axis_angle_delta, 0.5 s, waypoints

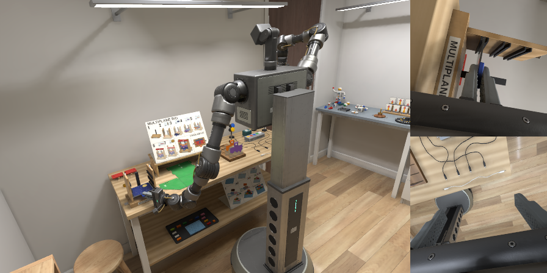R 426 -468 533, 0 0 -100, 0 -100 0, 110. L 290 713 57, 80 60 1, -1 0 100, 6. Base. Camera -885 875 840, 83 -41 -37, -47 -88 -8

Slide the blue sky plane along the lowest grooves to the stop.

right position: 0.1 0.0 0.0
left position: 0.0 0.0 0.0; gripper: 1.8
